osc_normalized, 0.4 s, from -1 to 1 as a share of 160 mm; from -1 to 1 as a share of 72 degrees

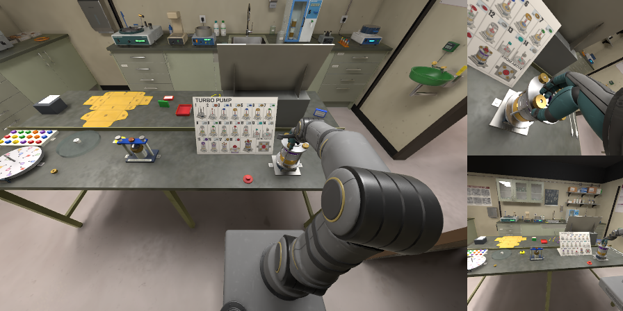R 487 -88 202, 4 -1 -100, 96 -28 4, 33, tips 13 17 104, 20 62 105, 5 62 105. Base. Head 0 50. Camera 16 159 687, 64 0 -77, 0 -100 0

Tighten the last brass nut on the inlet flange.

[0.001, -0.003, 0.001, 0.003, -0.003, 0.434, 0.18, 0.000, 0.000, 0.000, 0.000, 0.000, 0.000, 0.000, 0.000, 0.000, 0.000, 0.000, 0.000, 0.000, 0.000]
